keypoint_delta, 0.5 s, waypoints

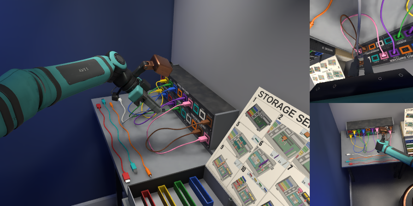R 18 479 830, 70 71 2, -3 1 100, 14. Camera 641, 1 48 88, 100 -2 0

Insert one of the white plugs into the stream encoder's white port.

R575513519496499568484499539
